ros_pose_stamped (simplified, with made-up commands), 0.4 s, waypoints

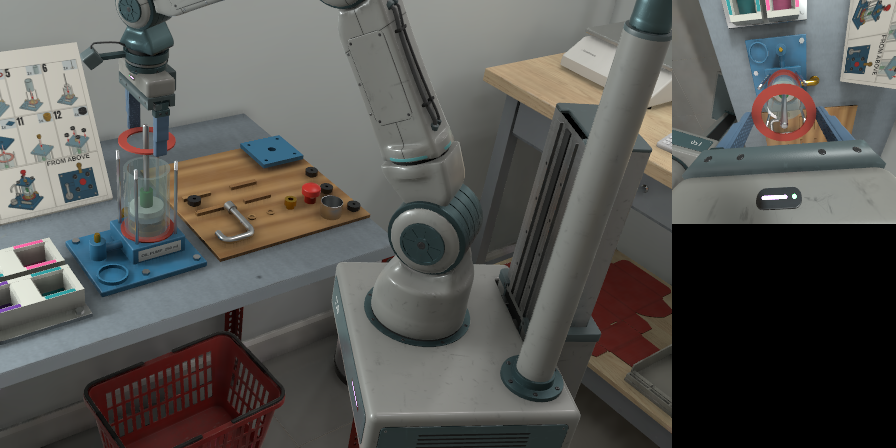R 484 -281 1081, 0 0 -100, 47 -88 0, 91. Base. Camera 406 967 1750, -17 -82 -55, -99 13 12
pose: {position: {x: 0.4838, y: -0.2809, z: 1.0815}, orientation: {x: -0.971, y: -0.241, z: -0.001, w: 0.000}}
gripper: {position: 0.0910}
base: {forward: 0.0000, left: 0.0000, turn_left: 0.000}

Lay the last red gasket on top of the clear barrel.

pose: {position: {x: 0.4839, y: -0.2811, z: 1.0645}, orientation: {x: -0.969, y: -0.246, z: -0.002, w: -0.001}}
gripper: {position: 0.0877}
base: {forward: -0.0001, left: 0.0000, turn_left: 0.001}
